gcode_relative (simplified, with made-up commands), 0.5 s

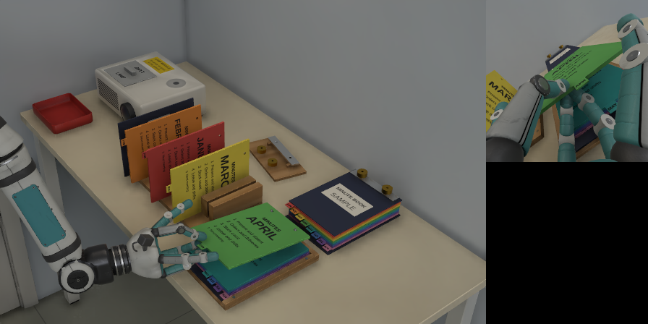R 579 -567 834, 93 -37 3, 0 -6 -100, 1, tips 0 -8 145, 89 -29 145, 5 7 146, -6 7 147, -92 -30 144. Base. Camera -52 -1415 1756, 54 62 -57, 76 -65 1

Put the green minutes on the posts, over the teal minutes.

G91 G1 X-0.2 Y0.1 Z-6.0 A0.0 B0.0 C0.0 S19.1
M100 (thumb) 0.0 0.6 -1.5
